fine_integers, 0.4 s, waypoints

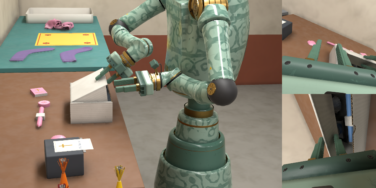R 417 8 135, 77 0 -64, -64 1 -77, 27. L 368 188 172, 100 2 -9, 4 -98 17, 40. Base. Camera 524 1687 667, -15 -93 -33, -99 15 3
41698,826,13494,-16918,17091,-7946,2700,36786,18843,17186,22379,2212,20411,4042,0,0,0

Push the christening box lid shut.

40738,843,12541,-17735,17907,-7044,2504,42518,26532,15532,21144,5818,18818,4042,-3,-21,0
